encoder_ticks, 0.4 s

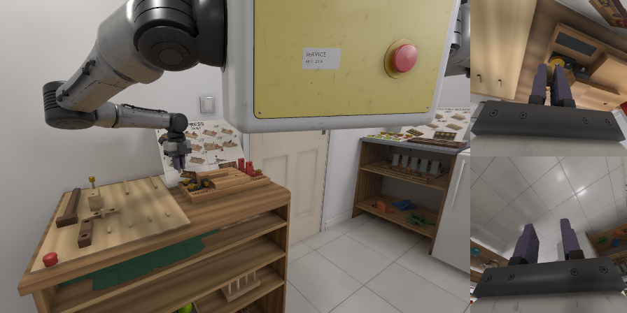R joints 78 79 -81 125 -94 88 140, 390 -381 277, 1 0 -100, 100 -6 1, 35. L joints 60 53 -81 103 69 -80 -98, 484 289 116, 0 0 -100, 53 -85 0, 10. Torso joints 471. Base. Camera -349 197 367, 95 -15 -26, -16 -99 -2
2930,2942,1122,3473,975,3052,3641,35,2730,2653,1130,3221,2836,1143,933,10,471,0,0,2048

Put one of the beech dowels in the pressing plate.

2930,2943,1122,3473,976,3051,3641,35,2750,2473,1131,3112,2814,1099,1018,0,471,0,0,2048
